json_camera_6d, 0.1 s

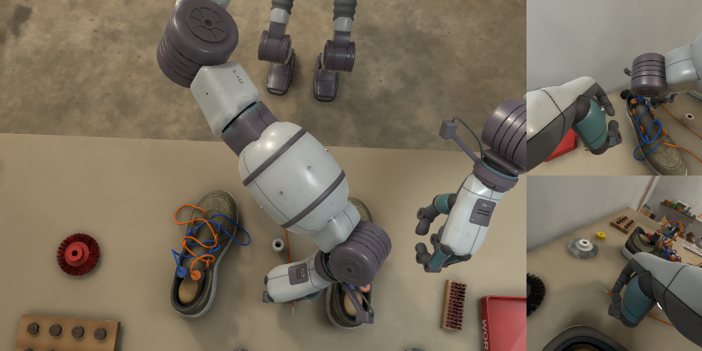R 59 250 974, 5 43 90, -100 7 3, 0, tips 24 48 133, 28 67 135, 9 56 79. L 278 116 839, -31 35 89, 11 -91 40, 2, tips 24 -42 133, 27 -75 135, 9 -54 93. Base. Camera 1023, -1 -27 -96
{"right": {"position": [0.059, 0.250, 0.974], "rotation": [0.049, 0.901, -0.431, -0.997, 0.068, 0.027], "gripper": 0.000, "thumb": [0.024, 0.048, 0.133], "index": [0.028, 0.067, 0.135], "middle": [0.009, 0.056, 0.079]}, "left": {"position": [0.278, 0.116, 0.839], "rotation": [-0.945, -0.220, -0.243, 0.111, -0.911, 0.396], "gripper": 0.002, "thumb": [0.024, -0.042, 0.133], "index": [0.027, -0.075, 0.135], "middle": [0.009, -0.054, 0.093]}, "base": [0.000, 0.000, 0.000]}

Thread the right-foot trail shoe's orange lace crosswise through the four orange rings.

{"right": {"position": [0.059, 0.234, 0.942], "rotation": [0.050, 0.901, -0.430, -0.997, 0.069, 0.028], "gripper": 0.000, "thumb": [0.025, 0.051, 0.132], "index": [0.029, 0.063, 0.133], "middle": [0.009, 0.056, 0.079]}, "left": {"position": [0.278, 0.116, 0.839], "rotation": [-0.945, -0.220, -0.243, 0.110, -0.911, 0.397], "gripper": 0.003, "thumb": [0.024, -0.041, 0.133], "index": [0.027, -0.075, 0.135], "middle": [0.009, -0.054, 0.093]}, "base": [0.000, 0.000, 0.000]}
